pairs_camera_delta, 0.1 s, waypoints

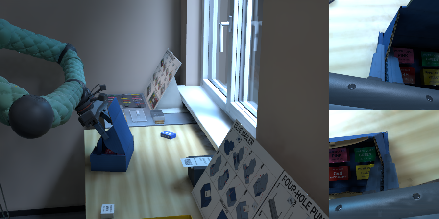R -222 100 1888, 54 81 23, 4 25 -97, 2. L -205 56 2090, 76 64 7, -19 33 -92, 2. Base. Camera 798, 0 -95 -30

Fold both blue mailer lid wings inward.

R: position x=-6 y=+5 z=+10 rotation rx=+4.0 ry=+11.0 rz=-2.2 grip=-2 | L: position x=-6 y=+10 z=-6 rotation rx=-4.8 ry=-8.1 rz=-7.5 grip=-2 | base forward=+0 left=+0 turn_left=+0.0
